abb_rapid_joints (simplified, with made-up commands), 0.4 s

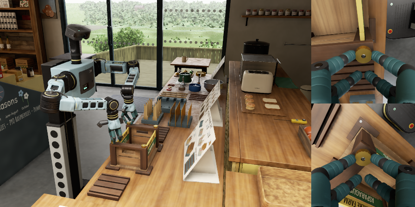R joints 89 73 -102 120 -98 74 101, 415 -276 953, 7 5 -100, -60 80 0, 21, tips 18 -18 131, 19 19 131, -19 10 128, -19 -10 128. L joints 91 12 -104 96 -91 81 -102, 408 -9 951, 1 9 -100, -99 12 0, 21, tips 18 19 130, 19 -18 131, -19 -9 128, -19 10 129. Torso joints 754. Base. Camera 949 -1544 1676, -22 91 -35, 97 24 0
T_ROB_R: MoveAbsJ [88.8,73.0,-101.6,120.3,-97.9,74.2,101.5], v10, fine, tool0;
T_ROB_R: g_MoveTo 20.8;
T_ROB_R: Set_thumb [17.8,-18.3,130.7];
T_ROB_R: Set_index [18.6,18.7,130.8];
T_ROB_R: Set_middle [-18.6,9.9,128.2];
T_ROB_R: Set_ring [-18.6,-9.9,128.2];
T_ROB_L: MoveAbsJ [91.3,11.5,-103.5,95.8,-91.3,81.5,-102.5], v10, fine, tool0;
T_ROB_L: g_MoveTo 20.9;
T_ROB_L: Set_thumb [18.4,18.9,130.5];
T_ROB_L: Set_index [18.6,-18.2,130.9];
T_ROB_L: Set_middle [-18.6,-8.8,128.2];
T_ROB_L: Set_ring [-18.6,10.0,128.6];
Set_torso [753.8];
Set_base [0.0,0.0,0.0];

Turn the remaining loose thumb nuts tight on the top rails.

T_ROB_R: MoveAbsJ [86.4,73.1,-99.1,120.6,-102.4,77.9,160.2], v40, fine, tool0;
T_ROB_R: g_MoveTo 5.7;
T_ROB_R: Set_thumb [18.1,-12.2,128.8];
T_ROB_R: Set_index [18.6,10.9,127.9];
T_ROB_R: Set_middle [-18.6,9.8,128.2];
T_ROB_R: Set_ring [-18.6,-9.8,128.3];
T_ROB_L: MoveAbsJ [91.9,11.4,-104.1,95.9,-94.3,78.1,-159.4], v40, fine, tool0;
T_ROB_L: g_MoveTo 6.0;
T_ROB_L: Set_thumb [18.4,13.9,129.0];
T_ROB_L: Set_index [18.6,-10.6,128.3];
T_ROB_L: Set_middle [-18.6,-9.0,127.8];
T_ROB_L: Set_ring [-18.6,10.2,128.1];
Set_base [-0.1,0.0,0.0];
